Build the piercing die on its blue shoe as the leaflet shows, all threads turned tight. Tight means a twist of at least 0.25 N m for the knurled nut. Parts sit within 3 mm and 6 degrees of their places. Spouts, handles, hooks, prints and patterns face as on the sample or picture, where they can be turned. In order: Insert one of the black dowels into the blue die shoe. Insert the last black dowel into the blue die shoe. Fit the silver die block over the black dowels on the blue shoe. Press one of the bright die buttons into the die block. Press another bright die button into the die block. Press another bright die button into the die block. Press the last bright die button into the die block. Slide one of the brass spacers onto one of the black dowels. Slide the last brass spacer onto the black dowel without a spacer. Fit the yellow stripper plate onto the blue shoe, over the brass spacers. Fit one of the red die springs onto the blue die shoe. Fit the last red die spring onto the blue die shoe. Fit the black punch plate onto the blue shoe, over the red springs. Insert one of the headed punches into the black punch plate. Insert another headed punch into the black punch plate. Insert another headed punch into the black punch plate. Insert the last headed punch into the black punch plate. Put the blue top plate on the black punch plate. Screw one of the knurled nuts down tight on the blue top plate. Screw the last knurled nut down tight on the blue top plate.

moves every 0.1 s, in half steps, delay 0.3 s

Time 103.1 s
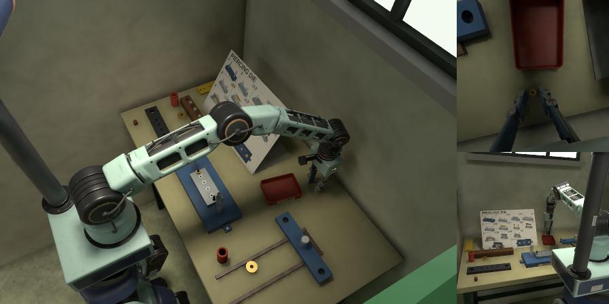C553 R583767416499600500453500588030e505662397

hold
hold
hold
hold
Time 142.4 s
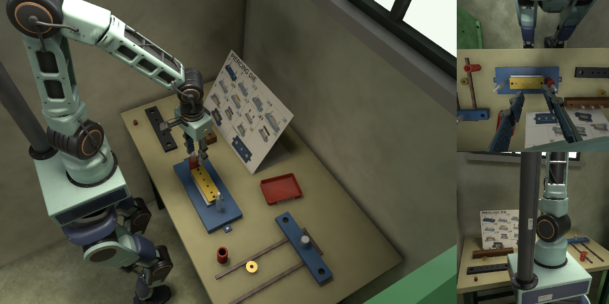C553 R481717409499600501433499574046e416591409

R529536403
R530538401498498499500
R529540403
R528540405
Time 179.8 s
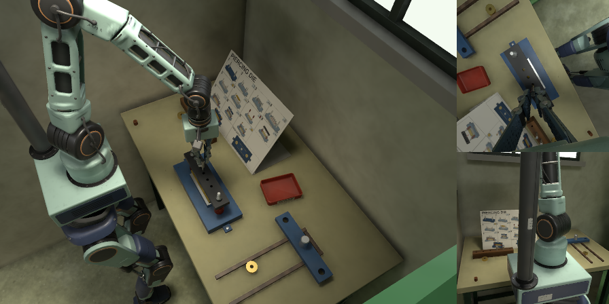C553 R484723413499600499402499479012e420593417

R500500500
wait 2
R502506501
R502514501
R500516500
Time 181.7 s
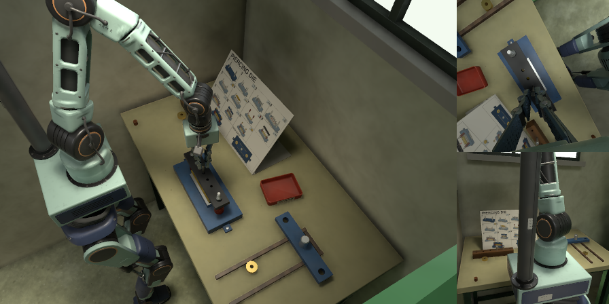C553 R484729413500600500402500479012e425595422

R500536500
R500530500
R500522500
R500516500
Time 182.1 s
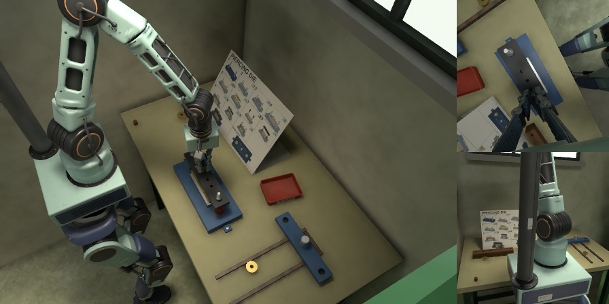C553 R484736413499600500402499479012e431597425

R500512500
R500508500
hold
R500508500
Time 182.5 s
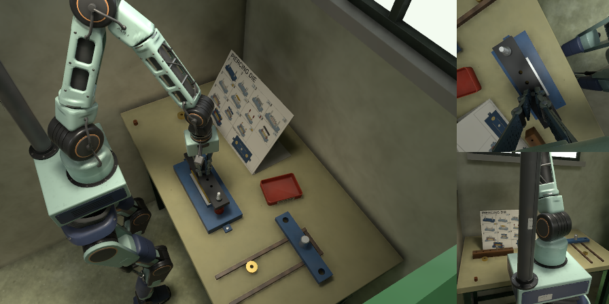C553 R484740413500600500402499479012e434599426

hold
hold
R500504500
R500500500500500500510
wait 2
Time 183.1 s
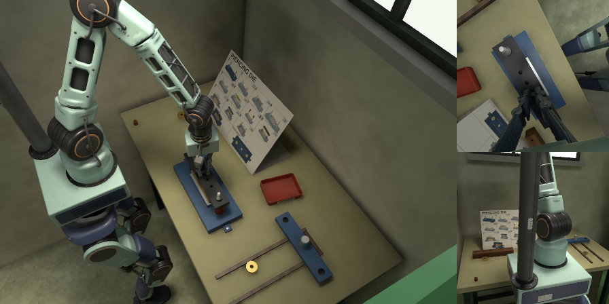C553 R484740413499600500402499479012e434599426

hold
hold
hold
R499488502
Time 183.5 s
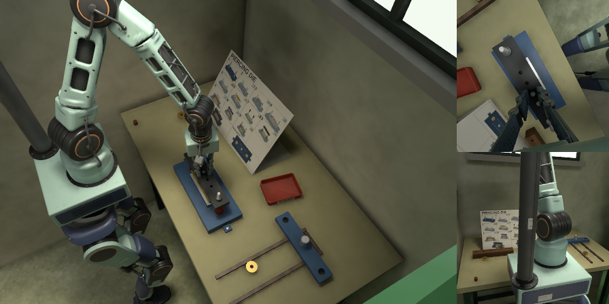C553 R484740413500600500402499479022e434599426

R501474506e477492498
R507464522e470490501
R513462544500500500503e469492505
R516468570e476498517
R517478590e485506531
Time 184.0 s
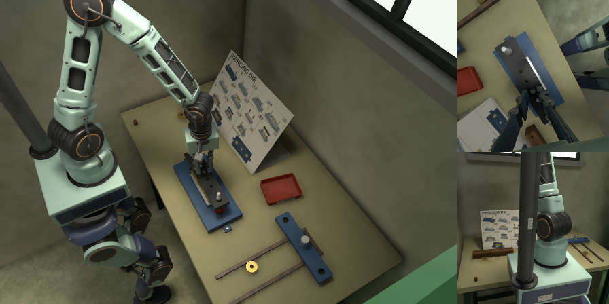C553 R485735415500600500402500479022e429597426

R514492598e494512540
R510498600e497514542
R505504601e496516544
R499506602e493518544
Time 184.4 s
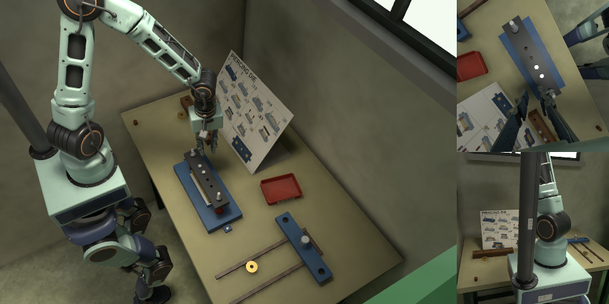C553 R488730434500600499402499479025e425598432

R493508603e491520545
R486510603e489520544
R481514599503498500500e488520541
R477516599e487522542
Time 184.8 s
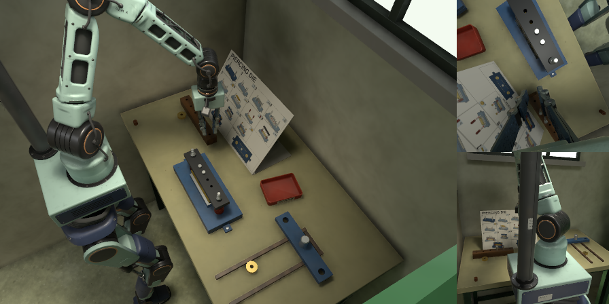C553 R488731456499600499402499479025e424602442

R472522595e486524544
R469528589e486526544
R472532571
R479536551
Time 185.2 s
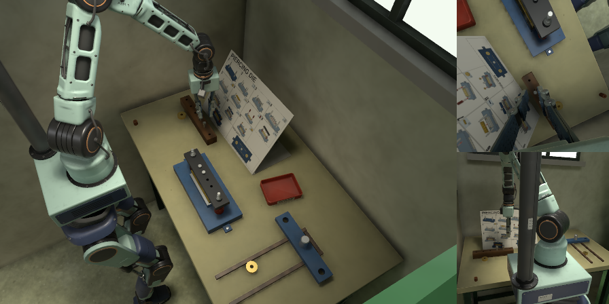C553 R483734478500600500402499478025e421608453

R488534528
R495530511
R499520504
R500514500
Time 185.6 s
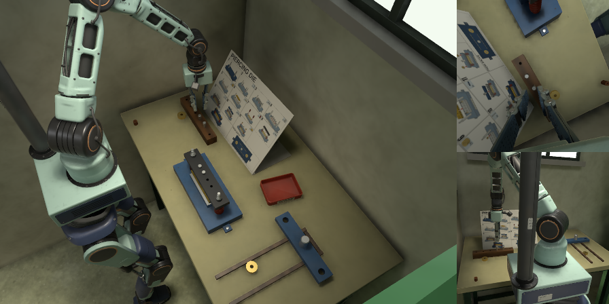C553 R478742489500600499402500478025e420613460

R500508500
hold
hold
hold
